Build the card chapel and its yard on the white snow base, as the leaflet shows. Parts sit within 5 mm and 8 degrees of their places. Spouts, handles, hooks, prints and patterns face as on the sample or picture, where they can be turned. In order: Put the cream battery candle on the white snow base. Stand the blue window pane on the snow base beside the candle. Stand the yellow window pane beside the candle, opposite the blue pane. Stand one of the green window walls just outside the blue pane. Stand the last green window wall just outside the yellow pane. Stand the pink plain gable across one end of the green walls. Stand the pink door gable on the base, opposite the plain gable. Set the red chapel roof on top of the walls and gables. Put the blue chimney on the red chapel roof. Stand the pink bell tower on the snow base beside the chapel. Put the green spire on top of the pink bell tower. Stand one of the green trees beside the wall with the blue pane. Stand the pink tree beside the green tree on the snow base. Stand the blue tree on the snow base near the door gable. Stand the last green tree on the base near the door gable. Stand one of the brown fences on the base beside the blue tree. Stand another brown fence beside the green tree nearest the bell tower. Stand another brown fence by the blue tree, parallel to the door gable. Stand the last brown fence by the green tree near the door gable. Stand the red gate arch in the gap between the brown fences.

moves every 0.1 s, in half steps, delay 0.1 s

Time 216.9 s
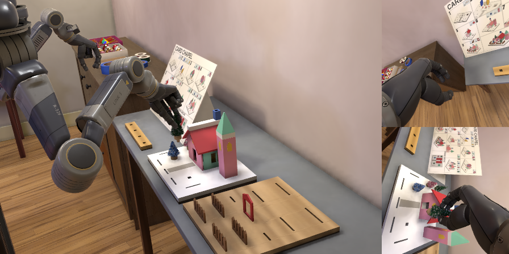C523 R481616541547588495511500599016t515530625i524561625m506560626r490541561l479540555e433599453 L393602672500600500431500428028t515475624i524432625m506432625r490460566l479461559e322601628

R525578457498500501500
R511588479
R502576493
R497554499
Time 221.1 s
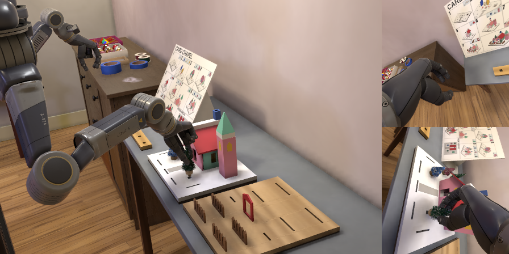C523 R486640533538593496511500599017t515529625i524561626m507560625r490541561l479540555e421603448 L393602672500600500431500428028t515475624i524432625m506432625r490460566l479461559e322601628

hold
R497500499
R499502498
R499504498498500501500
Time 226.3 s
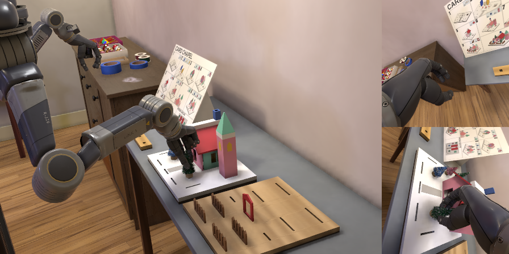C523 R486643534529596496511500599017t515529625i524562626m507561625r490541561l479540555e424603449 L393602672500600500431500428028t515475624i524432625m506432625r490460566l479461559e322601628

hold
R499502498t501510497i499494498m499497499r499501499l500500499
R499504498502500499500r499501497l500500498
R499506498503500501500t501511497i499493498m500496499
R497506499r500501497l500501498
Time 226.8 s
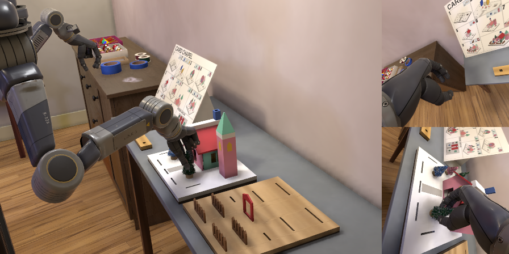C523 R486644534529596497511500599016t515530624i524562626m506560625r490542560l479540554e423603449 L393602672500600500431500428028t515475624i524432625m506432625r490460566l479461559e322601628

R497504499503500501500l500501498
hold
hold
R497502499t501508498i499495499m500497499r500501499
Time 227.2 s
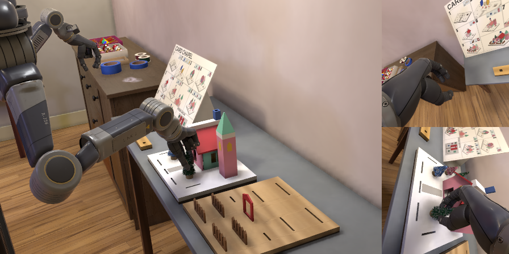C523 R486644533529596498511498599016t515530624i524561626m507560626r490542557l478541552e422603449 L393602672500600500431500428028t515475624i524432625m506432625r490460566l479461559e322601628

R497500499t500503500i500498500m500499500r500500499
Rt500499500i500501500m500501500r500500501
R500500500t500498500i500502500m500502500r500500501
R500498500t500497500i500504500m500504500
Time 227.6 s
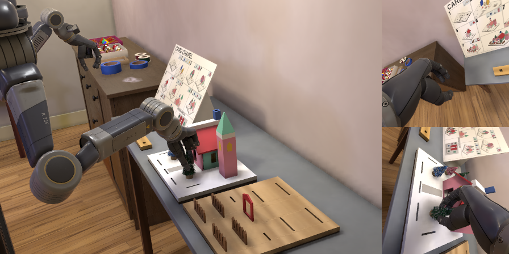C523 R486644533529596498511498599018t515529625i525562626m507561626r490543557l478541552e422603449 L393602672500600500431500428028t515475624i524432625m506432625r490460566l479461559e322601628

R499496498t500496500i500505500m500505500
Rt500494500i500507500m500508500r500500502l500499504
R497498499t500497500r500497504l500499503
Rr500497504l501497504
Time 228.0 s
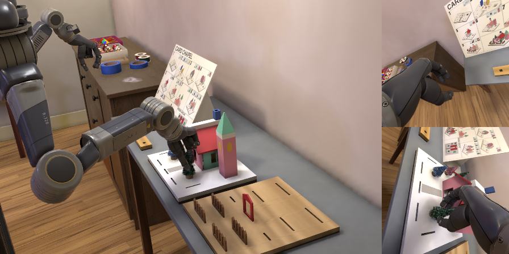C523 R486644533528596498511498599028t515524625i524567626m507566626r490543558l478541552e423603449 L393602672500600500431500428028t515475624i524432625m506432625r490460566l479461559e322601628

Ri499500499r500499503l501498503
R499496498r500500502l501499503
R499486498r500500502
R497470499r500500502l500500502
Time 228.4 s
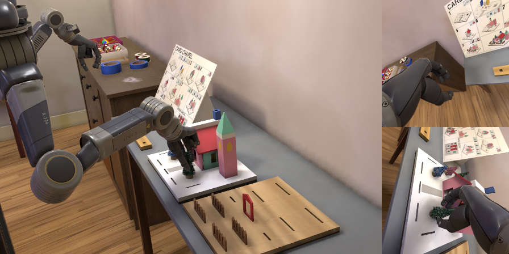C523 R486644533528596498511498599032t515523625i524570625m507570626r490540563l479538557e423603449 L393602672500600500431500428028t515475624i524432625m506432625r490460566l479461559e322601628

R497442499r500500502e526476490
R499420498r500500502
R504416488499508498500l500501501
R509428473499518496500t500505499i500497500m500495499
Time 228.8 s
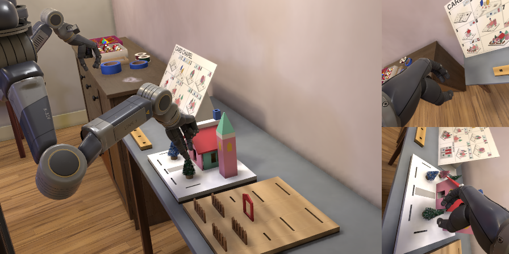C523 R486632533529596498511498599032t515523625i523570625m507570626r490540565l478538559e427599447 L393602672500600500431500428028t515475624i524432625m506432625r490460566l479461559e322601628

R515466460499528496500t500506499i500496500m500494499
R519506453498536494500t500506500i500496500m500494500
R520526450498538494500i500496500m500496500
R522528449497536492500t500499500i501500500m499500500
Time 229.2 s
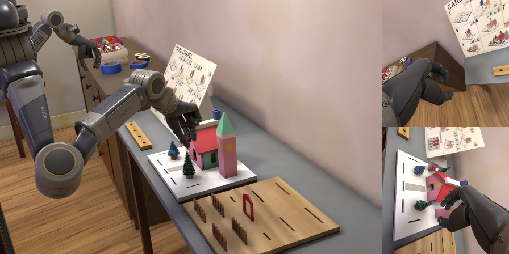C523 R489624526530595491531499595022t515528624i523566625m507565625r490540566l478539560e425598445 L393602672500600500431500428028t515475624i524432625m506432625r490460566l479461559e322601628

R520528450495536493500t500505499i500497500m500497499r500500499l501500499
R520526450495538493500t500501500i500498500m500499500r500500501l501500500
R520526450495538493500t500505499m500497499r500500499
R522528449496536495500t501510497i499495498m500495498r500500497l500500498
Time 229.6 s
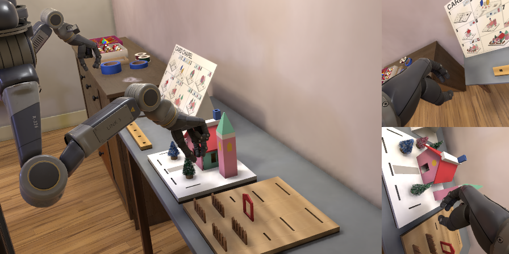C523 R494631514531593480556499583016t515532624i524563625m506562625r490540565l479539559e415604447 L393602672500600500431500428028t515475624i524432625m506432625r490460566l479461559e322601628

R522528449494536496500t500499500i500500501m500501500r500500501l500499500e479518518
R522528449494538496500i500501500r500500501l500500501e484516521
R523528451494538496500
R522526449494536496500i500501500
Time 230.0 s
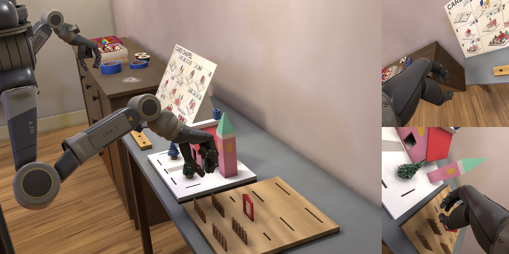C523 R499637503527591469577499564013t515533623i523562625m506562624r490540566l479539559e410609451 L393602672500600500431500428028t515475624i524432625m506432625r490460566l479461559e322601628

R519524453492534496500
R517522460493530498500
R513516472497522497500
R508510480497514499500
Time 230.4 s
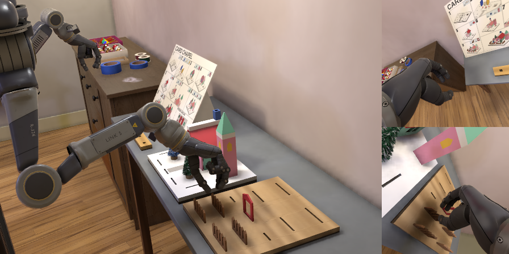C523 R503642492519589458591500542017t515531624i523563625m506563625r490540566l479539560e409612456 L393602672500600500431500428028t515475624i524432625m506432625r490460566l479461559e322601628

hold
hold
hold
R499512498
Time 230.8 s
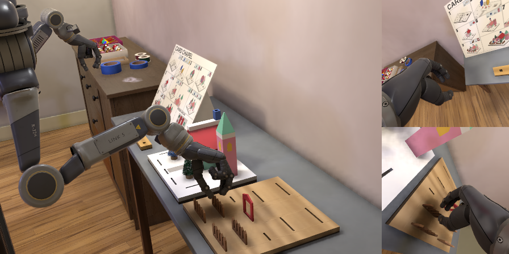C523 R504644490517588456593500536017t515531624i523563625m506563625r490540566l479539560e410613458 L393602672500600500431500428028t515475624i524432625m506432625r490460566l479461559e322601628

R499524498t500502501i500498500m500498501
R499530498t500503500m500499500l500500499
R500526500t500502500m500498500
R499516498
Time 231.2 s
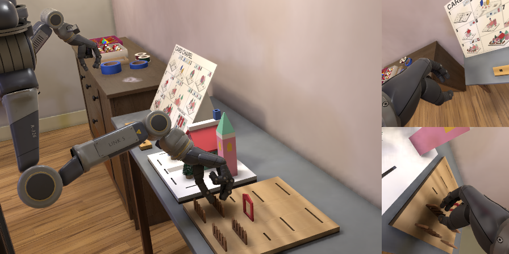C523 R504648490517588456593500536015t515532625i523562625m506562625r490540566l479539560e408613459 L393602672500600500431500428028t515475624i524432625m506432625r490460566l479461559e322601628

R497504499502500499500
R497500499l500500501
Rt500503500i500496500m500496500
Rt500504500i500495500
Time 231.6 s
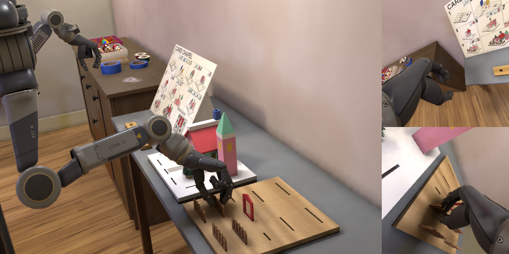C523 R504650490517589457593500536013t515533624i523561625m506561625r490540566l479539559e407614459 L393602672500600500431500428028t515475624i524432625m506432625r490460566l479461559e322601628

Rt500504500i500495500m500495500
Rt500504500i500494500m500495500
Rt500504500i500494500m500495500
Rt500504500m500495500
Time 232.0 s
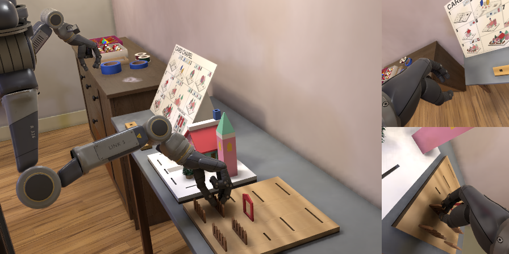C523 R504650490517589457593500536003t515537624i524555626m506555625r490540566l479539560e407614459 L393602672500600500431500428028t515475624i524432625m506432625r490460566l479461559e322601628

Rt500503499i500498499m500499499l500500499
Rt501508497i499497498m500498498r500500497l500500497
Rl501500497
Rt501509497i499495498m499496498r500500497
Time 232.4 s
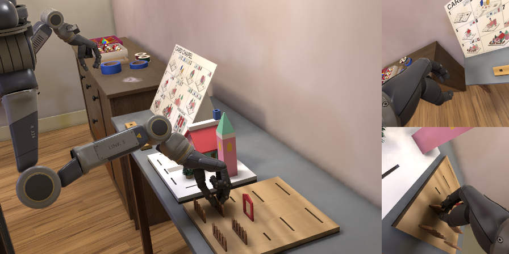C523 R504650490517589457593500536001t515538625i524553626m507554625r490540565l478539559e407614459 L393602672500600500431500428028t515475624i524432625m506432625r490460566l479461559e322601628

Rr500500497l501501498
hold
Rr500500497l500500498
Rr500500497l500500498
R499492498
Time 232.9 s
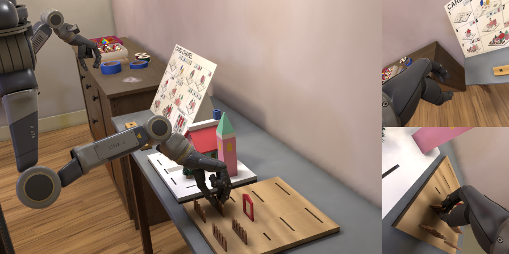C523 R504650490517589457593500536000t515539624i524553625m506554625r490540560l479540555e407614459 L393602672500600500431500428028t515475624i524432625m506432625r490460566l479461559e322601628

R499484498
R497476499r500501499l500501498
R498472501
R500474500e515492488
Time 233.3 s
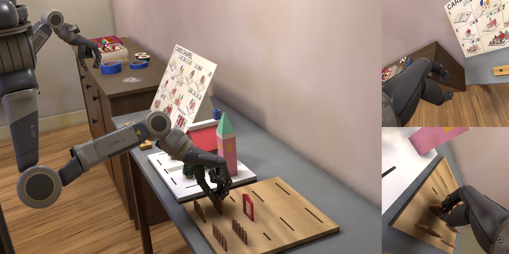C523 R504647490517589457593500536000t515539624i524553625m506554625r490540558l479541553e408614459 L393602672500600500431500428028t515475624i524432625m506432625r490460566l479461559e322601628

R499480498r499502499
hold
hold
hold
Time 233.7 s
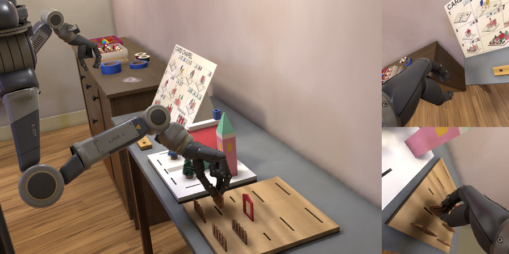C523 R504643490517589457593500536000t515539624i524553625m506554625r490542557l478541552e410612457 L393602672500600500431500428028t515475624i524432625m506432625r490460566l479461559e322601628

R497486499
R496468501
R488444509500494500500
R477430519500488500500
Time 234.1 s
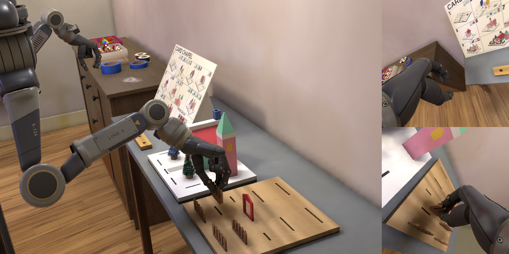C523 R504639490517589457593500537000t515539624i524553625m506554625r490542557l478541552e411612457 L393602672500600500431500428028t515475624i524432625m506432625r490460566l479461559e322601628

R457438535500478500500e501492485
R439458550502468499500e483496487
R436478558503464501500
R440488563503462501500
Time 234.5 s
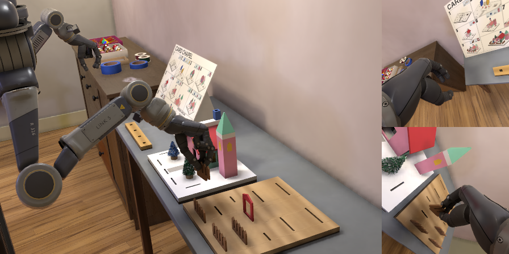C523 R494627500525589462584499554000t515539624i524553625m506554625r490542557l478541552e410610454 L393602672500600500431500428028t515475624i524432625m506432625r490460566l479461559e322601628

R447492564501462502500
R451494565501462502500
R456494565503462501500
R458492566503462501500
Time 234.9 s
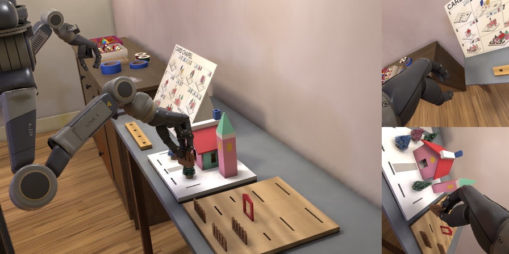C523 R483625514535589471565500576000t515539624i524553625m506554625r490542557l478541552e408610452 L393602673500600500431500428028t515475624i524432625m506432625r490460566l479461559e322601628

R461492568503462501500
R463492569503462501500
R465492568501462502500
R466492570501462502500
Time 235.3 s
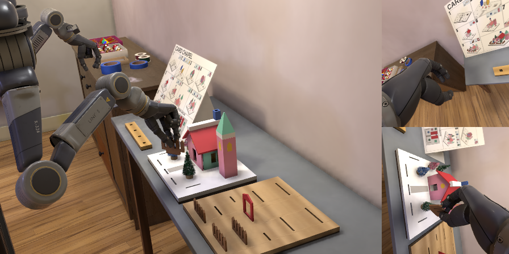C523 R476624530541590483541499591000t515539624i524553625m506554625r490542557l478541552e413609452 L393602672500600500431500428028t515475624i524432625m506432625r490460566l479461559e322601628

R468492569503464501500
R470492569503464501500
R473490572503462501500
R478492574503462501500
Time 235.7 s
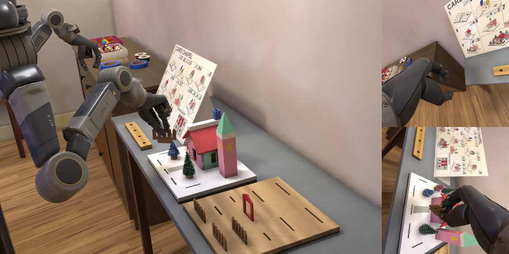C523 R469622547543590495513499599000t515539624i524553625m506554625r490542557l478541552e423607455 L393602672500600500431500428028t515475624i524432625m506432625r490460566l479461559e322601628

R484492574502462499500
R487494575500462500500
R492500577501462502500
R497514578503464501500
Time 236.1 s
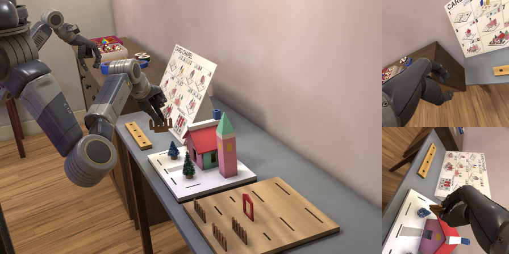C523 R466621564542591508484499599000t515539624i524553625m506554625r490542557l478541552e437602463 L393602673500600500431500428028t515475624i524432625m506432625r490460566l479461559e322601628

R500548564503472501500
R501578542503480501500e501506521
R499586520502488499500
R498580505
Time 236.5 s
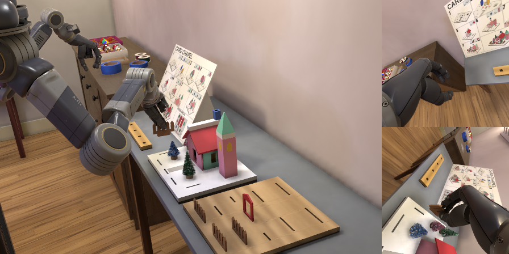C523 R466633577538591516465498594000t515539624i524553625m506554625r490542557l478541552e444600471 L393602673500600500431500428028t515475624i524432625m506432625r490460566l479461559e322601628

R499558496
R499534496
R499516498
hold
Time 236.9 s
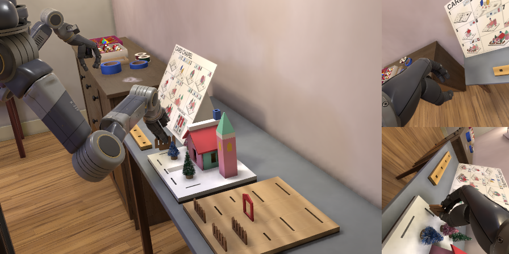C523 R466644578538591517465498593000t515539624i524553625m506554625r490542557l478541552e440604471 L393602673500600500431500428028t515475624i524432625m506432625r490460566l479461559e322601627

hold
R499498496
hold
R499504498
R499508498501500502500
R499508498
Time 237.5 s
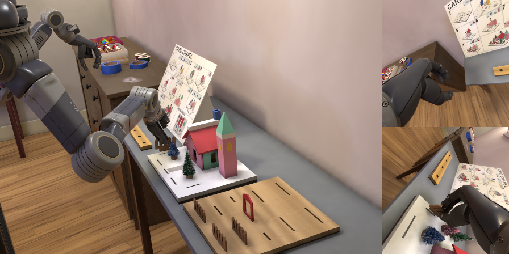C523 R466645578539591517465498594000t515539624i524553625m506554625r490542557l478541552e439604471 L393602673500600500431500428028t515475624i524432625m506432625r490460566l479461559e322601628

R499504498
R497504497
R497504497
R499504498
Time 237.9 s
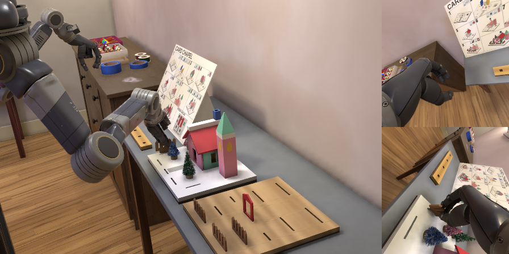C523 R466646578538591517465497594000t515539624i524553625m506554625r490542557l478541552e439605471 L393602673500600500431500428028t515475624i524432625m506432625r490460566l479461559e322601628

hold
R499506498501500496500
R497508497503500490500
R494508496504500492500
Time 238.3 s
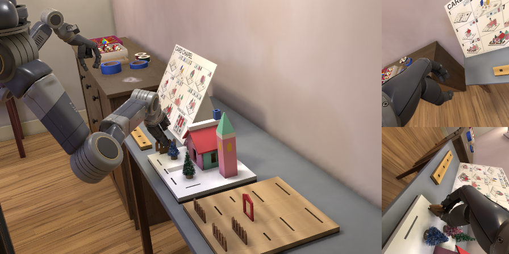C523 R466647578539590517465498594000t515539624i524553625m506554625r490542557l478541552e438605471 L393602673500600500431500428028t515475624i524432625m506432625r490460566l479461559e322601628

R496508495502500495500
hold
R499502498
hold
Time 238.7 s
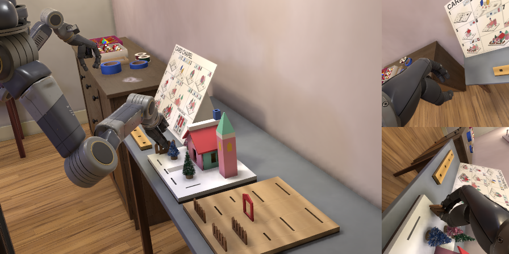C523 R465648577543588519464497593000t515539624i524553625m506554625r490542557l478541552e436607470 L393602673500600500431500428028t515475624i524432625m506432625r490460566l479461559e322601628

hold
R499504498502500499500t501509497i498495498m500495498
R499508498504502499500i498494498
R499512496504502499500r500501499l500501499
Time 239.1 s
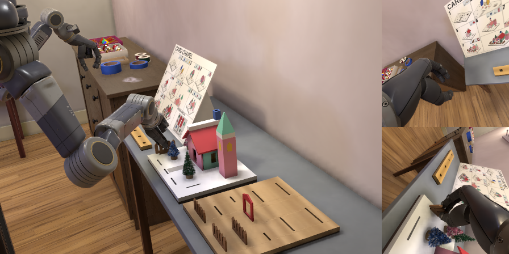C523 R465648578543588519464497593000t515539624i524553625m506554625r490542557l478541552e435607470 L393602673500600500431500428028t515475624i524432625m506432625r490460566l479461559e322601628

R499512496504500499500t502510497
hold
R501504497
hold
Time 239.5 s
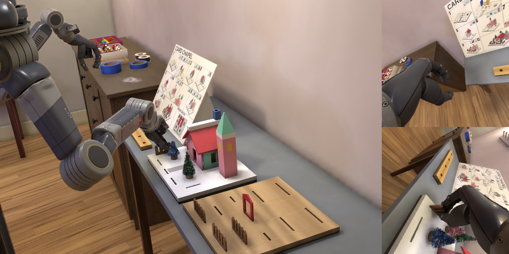C523 R465650577544587521465495594000t515539624i523552625m506553625r490543556l478542551e433608469 L393602673500600500431500428028t515475624i524432625m506432625r490460566l479461559e322601628

hold
R499502498t501505498i499498499m500498499
R499498498t499500500i500499500m500499500
Rt500498500i500501500m500502500
R501498497t500497500i500503500m500503500
R501496497t500497500i500505500m500504500
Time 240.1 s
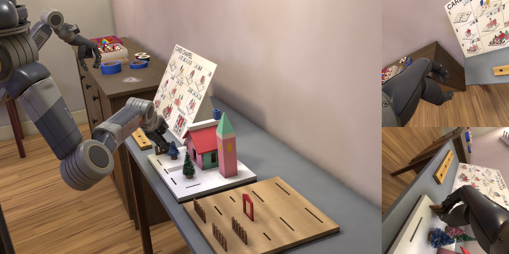C523 R465650577544587521465495594002t514537624i524553626m506554625r490543556l478542551e433608469 L393602673500600500431500428028t515475624i524432625m506432625r490460566l479461559e322601628

Rt500495500i500508500m500506500r500499502l500499501
R497496499t500497500r500497504l501498505
Rr500499503l500499503
Rr500497504l501499505
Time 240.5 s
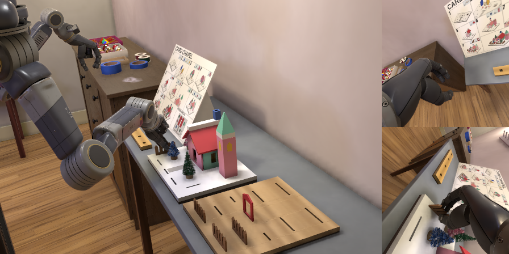C523 R465649577544587521465495594013t514532624i523560625m506560625r490542558l478541553e433608469 L393602673500600500431500428028t515475624i524432625m506432625r490460566l479461559e322601628

Rr500498504l500499504
R499498498
R499486498r500500502l500499502
R499470496r500500502
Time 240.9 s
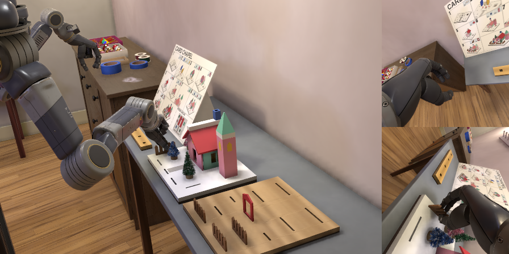C523 R465649577544587521465495594014t515532624i523562626m506561625r490539563l478539558e433608469 L393602673500600500431500428028t515475624i524432625m506432625r490460566l479461559e322601628

R497444492501502502500r500501502l501500501
R496426482499506503500t500499500i500501500m500502500
R490438450496514508500r500501501e493494470
R486464416496524512500e458504449
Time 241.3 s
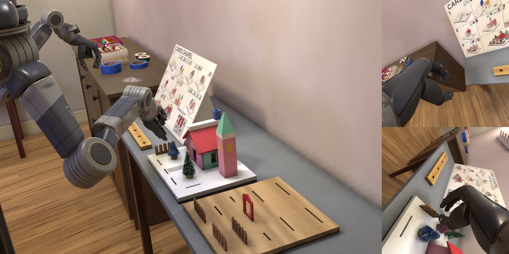C523 R465638576543588520467495594015t515532624i523562626m506561625r490540565l479539559e435606468 L393602673500600500431500428028t515475624i524432625m506432625r490460566l479461559e322601628

R488486398497532514500e434512441
R491500395495534517500
R500506396496534518500
R510506400498534518500
